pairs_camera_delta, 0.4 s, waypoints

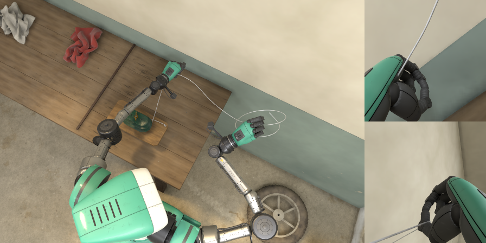R 316 -6 1362, 87 -35 35, 19 -41 -89, 0, tips 17 40 106, 19 50 107, 6 45 63, -10 43 56, -22 42 51. L 1 -281 1870, 40 -22 89, -49 76 41, 0, tips 17 -43 107, 20 -51 108, 7 -45 63, -10 -43 56, -22 -42 51. Base. Camera 1776, 3 -34 -94

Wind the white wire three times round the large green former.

R: position x=-18 y=+9 z=+18 rotation rx=-0.8 ry=-1.3 rz=+0.4 thumb thumb_x=+1 thumb_y=+8 thumb_z=-4 index index_x=+2 index_y=-6 index_z=-4 middle middle_x=+0 middle_y=-1 middle_z=+1 ring ring_x=+0 ring_y=+0 ring_z=+0 little little_x=+0 little_y=+0 little_z=+0 | L: position x=-84 y=-18 z=+13 rotation rx=-0.3 ry=-0.7 rz=-0.6 thumb thumb_x=+3 thumb_y=-17 thumb_z=-12 index index_x=+3 index_y=+16 index_z=-12 middle middle_x=+0 middle_y=+0 middle_z=+0 ring ring_x=+0 ring_y=+0 ring_z=+0 little little_x=+0 little_y=+0 little_z=+0 | base forward=+0 left=+0 turn_left=+0.0
